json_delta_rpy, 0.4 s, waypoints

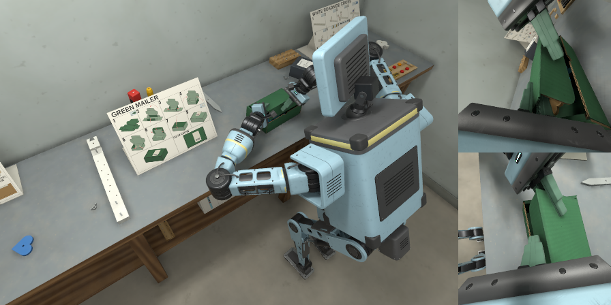R 466 12 115, 23 44 -87, 96 5 28, 0. L 522 70 113, 45 -86 -24, -44 2 -90, 8. Base. Camera -219 819 1053, 51 -36 -78, -57 -82 0

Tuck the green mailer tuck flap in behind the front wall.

{"right": {"position": {"x": -6.1, "y": -0.1, "z": -18.5}, "rotation": {"roll": 0.0, "pitch": -0.1, "yaw": -0.1}}, "left": {"position": {"x": -8.7, "y": -2.6, "z": -13.4}, "rotation": {"roll": -0.4, "pitch": -8.6, "yaw": -0.8}, "grip": 0.00}, "base": {"forward": 0.2, "left": 0.0, "turn_left": 0.0}}
